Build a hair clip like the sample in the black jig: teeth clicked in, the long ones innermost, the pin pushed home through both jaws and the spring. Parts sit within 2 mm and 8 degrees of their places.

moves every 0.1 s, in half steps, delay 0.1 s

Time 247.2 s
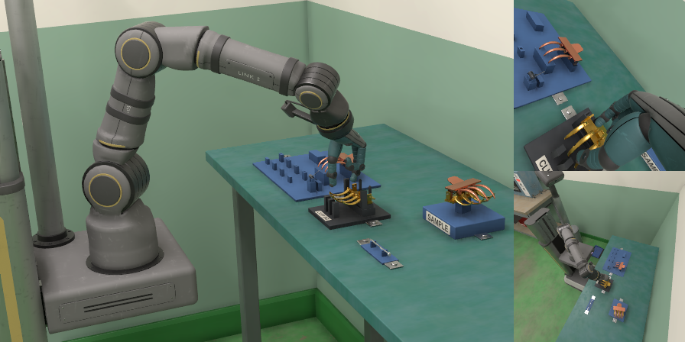C519 R536631625485599503579510560024t512514605i512565605m506537562e450567627

R498504467493486495500
R497504449489482494500i500495500
R496506436489480494500t501509498i501492498
R495506438489480494500t500501500i500499500
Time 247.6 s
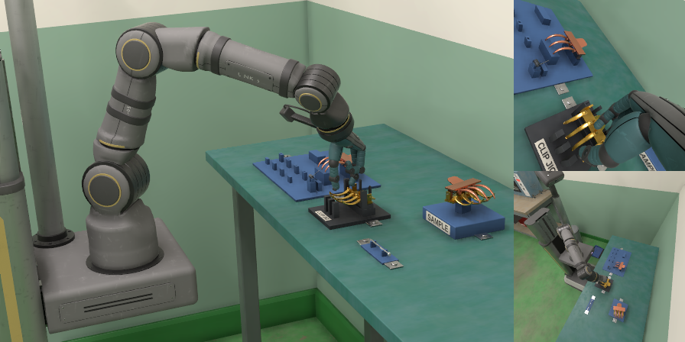C519 R535632619487599498575511565016t513519605i513559605m506537562e451568626

R496506446489480494500
R499512461491486494500
R503518472494492497500
R505522483
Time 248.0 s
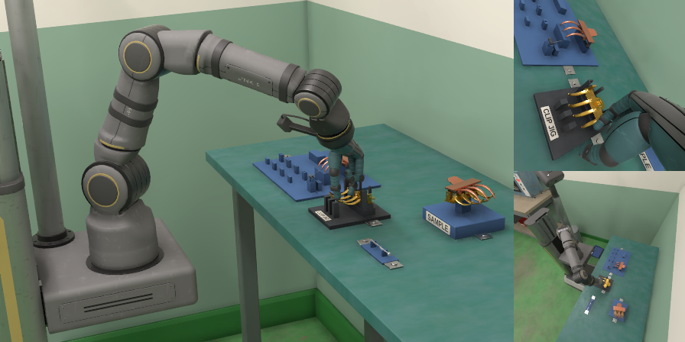C519 R535633611491599492568512572015t513520605i513559605m506537562e453568624

R503524493
R502520498
R500514502
R499510506
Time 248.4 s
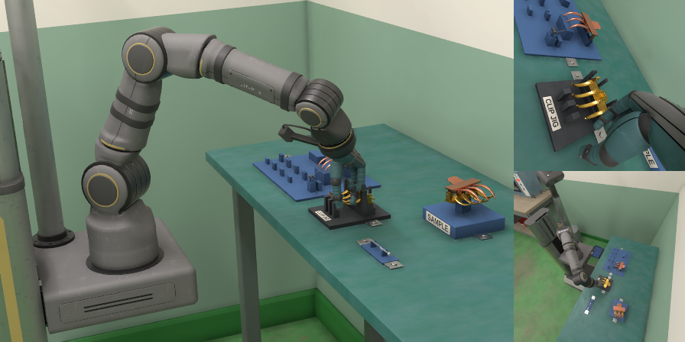C519 R535637609492599491568512572015t513520605i513559605m506537562e454569623

R498506510
R498504510
hold
R500498502
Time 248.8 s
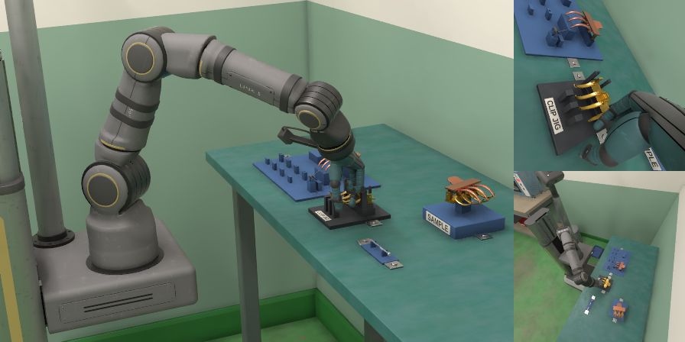C519 R535638610492599491568512572015t513520605i513559605m506537562e454569624

R500492500
R500480500
R501470504502500498500
R512470514507500493500
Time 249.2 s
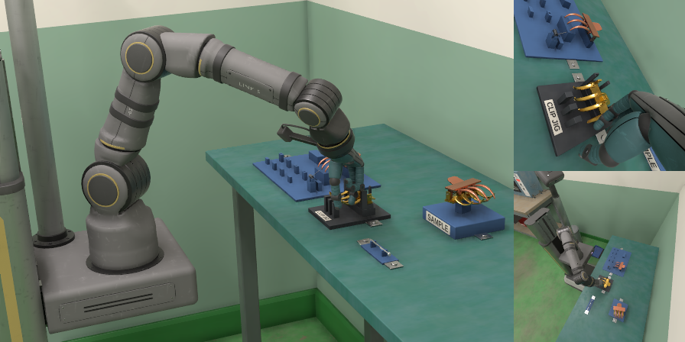C519 R534636611492599491568512572015t513520605i513559605m506537562e453569624

R522478524514500488500
R529486530519500483500
R529492528520500481500
R521494520515500486500
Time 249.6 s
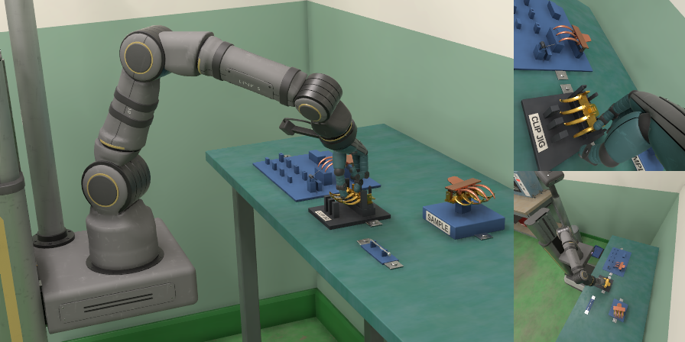C519 R538633615498600499568502573015t513520605i513559605m506537562e453569624

hold
hold
hold
hold
hold
